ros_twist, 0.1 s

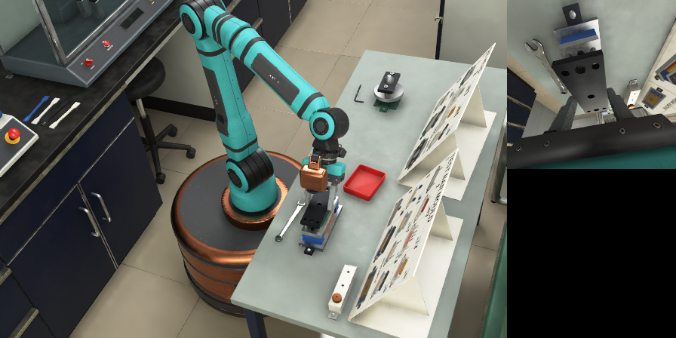R 519 -181 101, 14 -48 -86, 96 28 1, 56. Camera 1250 -1071 1370, -53 49 -69, 75 64 -13

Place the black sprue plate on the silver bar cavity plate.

twist: {linear: {x: 0.000, y: 0.000, z: 0.000}, angular: {x: 0.00, y: 0.00, z: 0.00}}
gripper: {position: 0.041}
